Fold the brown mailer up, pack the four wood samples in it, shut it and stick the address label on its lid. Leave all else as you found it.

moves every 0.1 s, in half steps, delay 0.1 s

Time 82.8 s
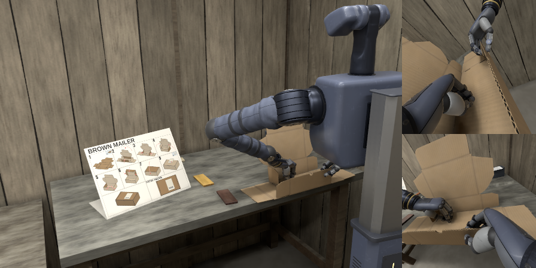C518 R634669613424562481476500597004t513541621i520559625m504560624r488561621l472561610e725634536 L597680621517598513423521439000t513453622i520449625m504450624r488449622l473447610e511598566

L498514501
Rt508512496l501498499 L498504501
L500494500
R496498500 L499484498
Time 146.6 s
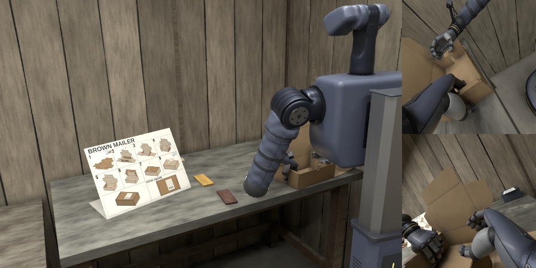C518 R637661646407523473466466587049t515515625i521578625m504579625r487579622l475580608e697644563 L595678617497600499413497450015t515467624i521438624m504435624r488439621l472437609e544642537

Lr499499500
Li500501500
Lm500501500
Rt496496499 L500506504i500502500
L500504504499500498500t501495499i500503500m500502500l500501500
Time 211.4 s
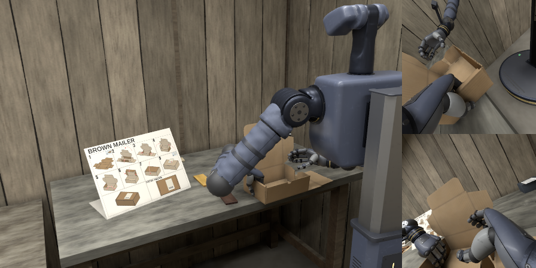C518 R600652614405525479473472592070t515505624i521589625m504589625r488590622l473591609e722628573 L551677590500600500404500473003t515461624i519442626m504444625r487448621l473447609e511626510

R496528506501494502500 L502504499t501500500i500499500m501500500r500499500
R494532507500494500500 L503504501t500501500i500498500m500498500r500498500l500498500
R494530507500494500500t500504500i500495500m500496500r500496500l500496501 L502502499500498500500t500502500i499497500m500497500r500497500l500496500
R495522504501496502500t500505500m500495500r500495500l500495501 L503498496500490500500t500503499i499496500m500496500r500496500l500495500
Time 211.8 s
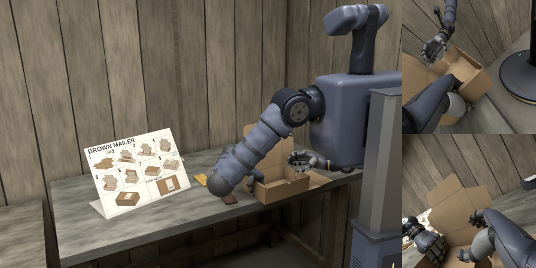C518 R599658615406524476469471591068t515506624i521588625m504588625r488589622l473591609e719626580 L551678590500600500404500472008t515464625i519440626m504443625r487446621l473446609e511626510

R498512501i500495500m500495500r500495500l500496500 L504496494500482500500t500508499i500492499m500492500r500489500l499488500
R499508498503500501500t500504500m500499500l499499499 L507494490500478500500t500511500i501491500m500489500r500490500l500486500
R500508496t500512499i500493500m500497500r499498500l499501499 L507490490500478500500i502494500m500492500r500490500l499489500
R499508498t501519497i500490499m500495499l499502498 L502470495500486500500t500504500r500494501l500494500
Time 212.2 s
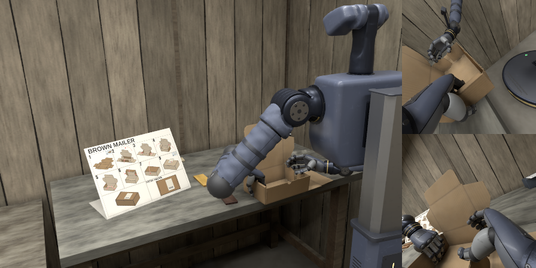C518 R598660615406523475468469590056t516512624i521582625m504583625r489584622l474582611e718627580 L552677588500600500409500460026t515473624i519431626m504433625r487435621l473432610e511626505

R497510499501500502500t500517498i500490499m500493499r499496500l499500498 L500452500499494503500
R498512501503500501500m500494500 L501442502498496505500r500498500
R500512500t499499500i500499500m500498500 L501440502497498504500
R500512500500500500500t499494501i500503500 L500442500497498504500
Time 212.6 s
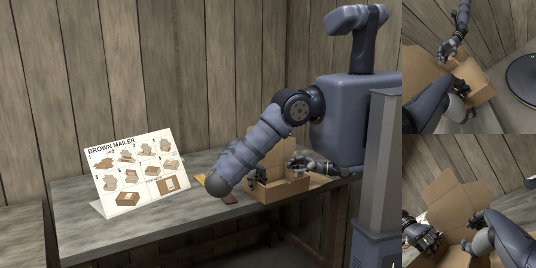C518 R598661615406523475469467589029t517530622i521572624m504576625r489581622l473582609e717627580 L553666588497600499411497454030t515475624i521430626m504431625r487430622l473429610e508623506

R500514500t499491502i500504501m500502501 L498446501497498504500
Rt498490502i500504501 L499466503
Rt497491501 L499490503498500501500t500496500i500505500m500504500r500504500l500504500
Rt497493500i500502500m500501500 Lt500495500i500506500m500505500l500505500
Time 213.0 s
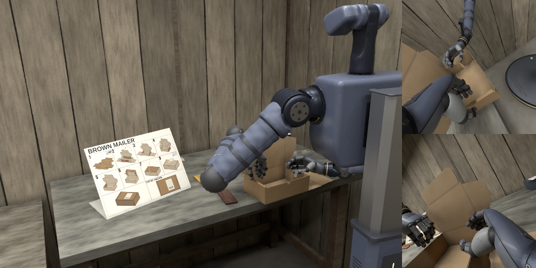C518 R598662615406522475469466589038t518524624i521576625m504578626r489580622l473582609e716628581 L552657588495600498412495453030t515475624i521431626m504431625r487430621l473429610e506621508

Rt497494500 L501504502497500504500i500506500m500505500r500505500l500505500
Rt497494500 L501504502496500506500t500496500i500506500m500505500r500505500l500506500
Ri500501500 L499502503498500505500t500497500i500506500m500505500r500505500l500506500
L498502501498500505500t500497500i500506500m500505500r500505500l500506500
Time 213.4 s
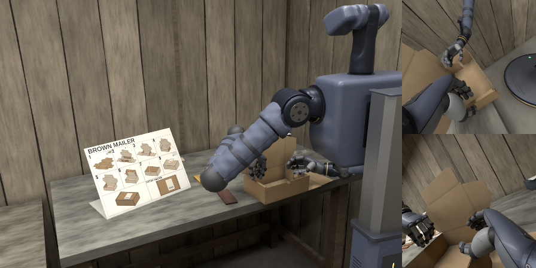C518 R598662615406522475469466589043t518521624i521578625m504579625r489580622l473582609e717627581 L552657588492600496412491454016t515470624i521439626m504438625r487437621l473436610e506621509

L500502500496500506500t500496500i500506500m500505500r500505500l500506500
Rt497495500 L501502502t500496500i500507500m500505500r500505500l500506500
L499502503497500504500t500496500i500506499m500505500r500505500l500506500
Lt500496500m500506500r500505500
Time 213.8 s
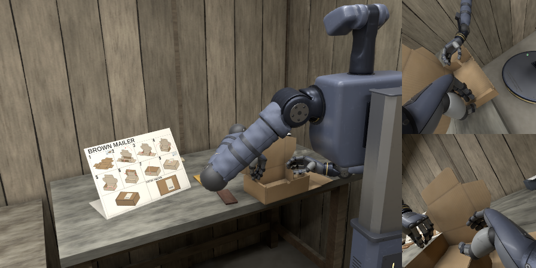C518 R598661615406522475469466589044t518520624i521578625m504579625r489580622l473582609e717627581 L552658587489599494412487454005t515465624i521446626m504444626r487443621l473444610e506621511

L501502502t499496500r500505500
Lt499495500
Lt500495500
Lt500497499i500501500m500501499
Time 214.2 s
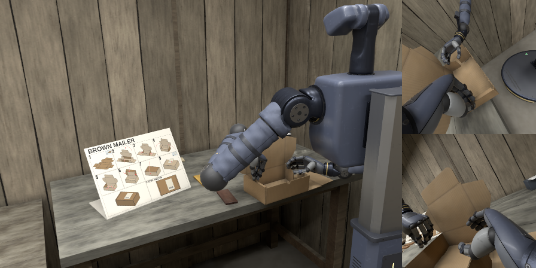C518 R598661615406522475469466589044t518519624i521578625m504579625r489580622l473582609e717627581 L552658587488599493412486454000t515461625i521449625m504449626r487449622l473447610e506621511

L499508503t501487495i500507498m500504498
L498516505t503477490i499514495m500506497
L498516505t503475488i499515493m500507496
L499514503t502485494i499510496m500503498
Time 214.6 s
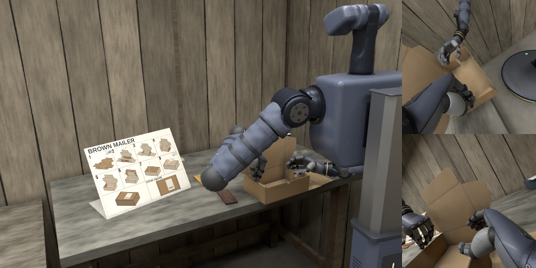C518 R598661615406522475469466589044t518519624i521578625m504579625r489580622l473582609e717627581 L552660588488599494412486454000t514457623i521450625m504451624r487449621l473447610e507622511

L500518500t501495498i498503499m501501500
L500518500t501503500i498496501m501499501
L500522500i500496501m500499501
L500526500t502500499
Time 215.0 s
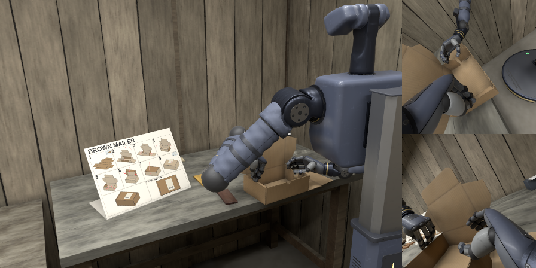C518 R598661615406522475469466589044t518519624i521578625m504579625r489580622l473582609e716627581 L552661588488599494412487453000t512458623i521455623m504452623r487449621l473447610e507622511

Li501495502m499497502
Lt501499500i501494503
Lt501499500i502493503m499495503
Lt501500500
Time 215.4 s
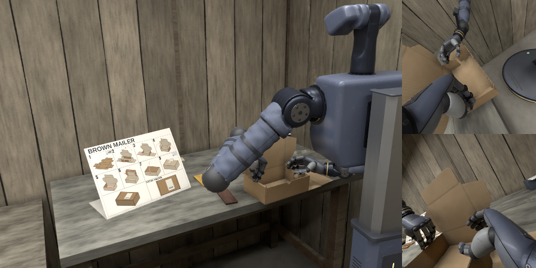C518 R598661615406522475469466589044t518519624i521578625m504579625r489580622l473582609e716627581 L552661588488599495412487454000t512460623i521457623m504454622r487450621l473447610e507622511

Li502492503
Lt500500499i503491503m499494503
hold
Lt500501500m498493504
Lt500501500i503491504r500499501
Re497514479 Li503490504
Re496524464 Lt500501500
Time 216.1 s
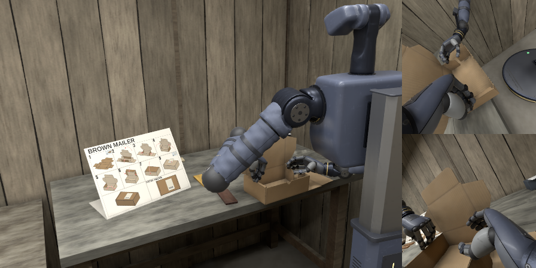C518 R598661615406522475469466589044t518519624i521578625m504579625r489580622l473582609e716628579 L552661588488599495412487454000t512460622i522456622m504454622r487450621l473447610e507622510

Re495526460 Lt500502500m498492505
Re493524461
Re491524462 Lt499502500i504489504
Re489522463
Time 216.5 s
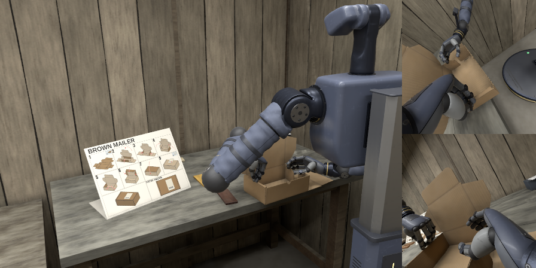C518 R598661615406523475468466589044t518519624i521578625m504579625r489580622l473582609e715633572 L552661588488599495412487454000t512460621i522456622m504454622r488450621l473447610e507622510

Re488522464 Lm497491505
Re485520463
Re485520463 Lt500502500
Re483520464
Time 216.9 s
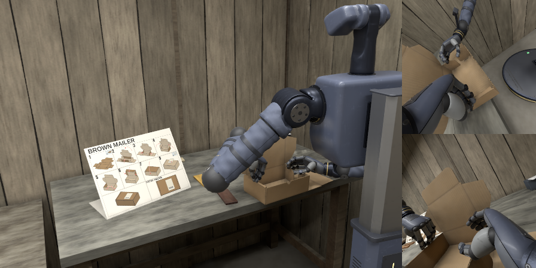C518 R598661614406523475468466588045t518519624i521578625m504579625r489580622l473582609e713637565 L552661588488599495412487454000t512460621i522456622m503454622r488451621l473447610e507622510

Re480522463 L496522502m497490505
Re477522460
Re474520459
R499512503e472520458
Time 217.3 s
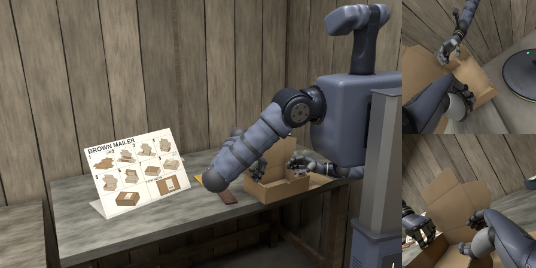C518 R598661614406523475468466588045t518519624i521578625m504579625r489580622l473582609e709641557 L552661588488599495412487454000t512461620i522456622m503454621r488451621l473447610e507622511

Re468520455
Re463520453
Re466518461
hold
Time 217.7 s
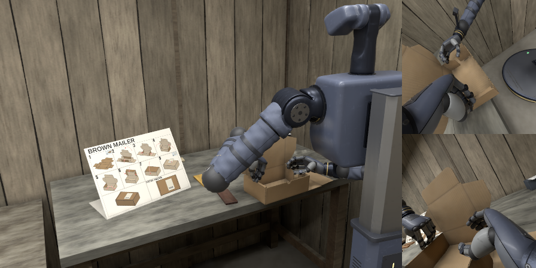C518 R598662614406523475468466589045t518519624i521578625m504579625r489581622l473582609e702645549 L552661588488599495412487454000t512461620i522456622m503454621r488451621l473447610e507622511

hold
R493508499
R488504497i500501500m500501500
R490496498t497495500i500502500m500502500r498500500l500501500
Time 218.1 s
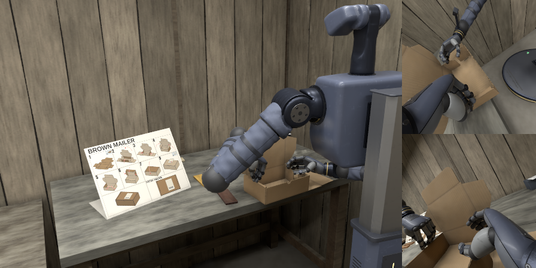C518 R597661614406523475468466589046t517518624i521578625m504579625r489581622l473583609e702645549 L552661588488599495412487454000t512461620i522456622m503454621r488451621l473447610e507622511

R496486500t498494500i500504500m500504500r499502500l501500500 L499516503i504490504m497491505
R499480503t499494500i500505500m500505500r499503500l501503500 L511490508498498496500t500504501i504487505m497488506r500496501l500498500
R503478505i500503500m500503500l500503500 L528464518502496490500t499509502i504483505m497484506r499493501l500495500
R527484505t500492500i500507500m500507500r500507500l500507499 L555464534509494482500t500509502i501486503m498487503r500496499
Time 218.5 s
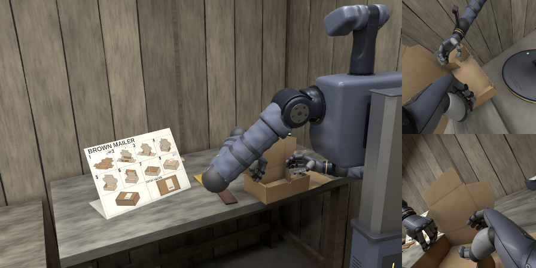C518 R596658614406523475469467589057t515511624i521583625m504583625r487584622l473585609e705644550 L554659589490599494413488453002t512463621i525446626m501445626r487448622l473446610e508623513

R554492506t500494500l500503500 L578484543513492476500t501505502i498493500r500496500l500495499
R562496506e529488482 L576510540514492478500i498498499m501498499r500495500l500495500
R562496506 L556534531511494482500t502499501i498501499m502501499
R561498507 L530568517506496489500t501498501m502502499
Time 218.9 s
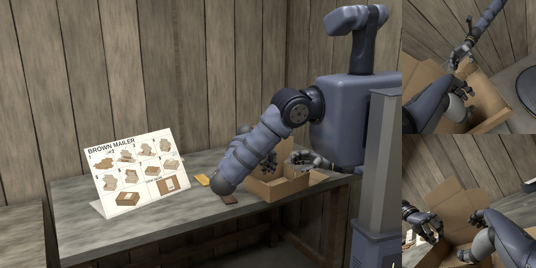C518 R607656615406523475469467589069t515505624i521589625m504589625r488590622l473589609e712641547 L570657598506600503415507448018t513470623i524438626m500436627r487442621l473439609e517632516

R558500506502500499500 L507592506503498496500t501498500i498501499m502502499
R553506495514504493500 L499588498t501498500
R546516481525510488500 L499570498m501502499
R545522474529512486500 L501550497i500501500
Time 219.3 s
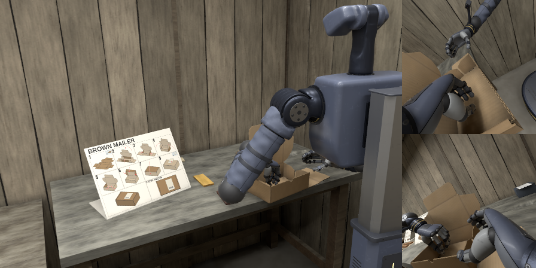C518 R620657615406528480470461587069t515505624i521589625m504589625r488590622l473589609e718638541 L572675600509599505416510447014t514468624i522439625m503438626r487440621l473438610e522635512

R543522473531512486500 L501534497i500501500
R542522476531512486500 L499520498t501499501m501501500
R541522479531512486500e480498430
R540524481529512486500e475500432 Li499501500m501501500
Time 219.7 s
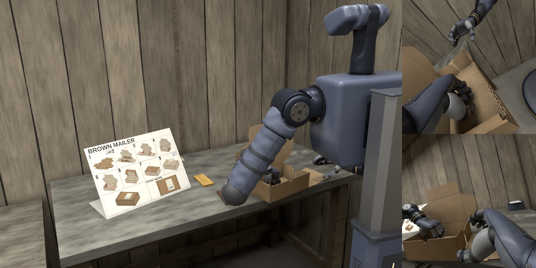C518 R630662610409541497472444578069t515505624i521589625m504589625r488590622l473589609e716637526 L572679600509599506416510447010t514465623i522440625m504440625r487440621l473438610e523636512

R537528480529512486500e474498439
R531532486531512486500
R524536489531514486500 L502520499t501501501
R520538491529514486500
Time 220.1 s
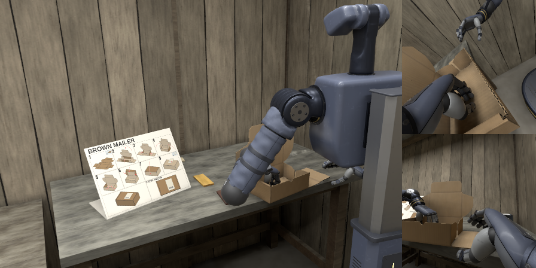C518 R638668606415549517473430566069t515505624i521589625m504589625r488590622l473589609e709637514 L572679600508599506416510447009t515465624i521441625m504440625r487440621l473438610e523636512

R517538494529512486500
R517538494530512484500e472504482 Lt500502502
R517540494530512484500e489500490
R517540494529512486500e493500494
